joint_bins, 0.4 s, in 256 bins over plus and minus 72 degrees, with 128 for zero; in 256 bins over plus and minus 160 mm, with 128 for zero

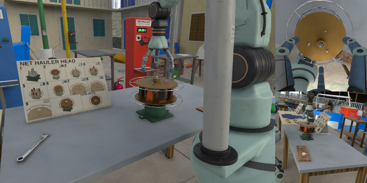R joints 1 2 118 -2 52 97, 373 -16 248, 1 -3 -100, -12 -99 3, 129, tips 0 -72 147, 62 36 147, -63 37 147. Torso joints 275. Base. Camera -271 539 403, 78 -54 -31, -56 -83 2

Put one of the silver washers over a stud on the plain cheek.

134 122 128 129 134 121 183 128 133 128 118 122 128 138 122 128 128 128 128 128
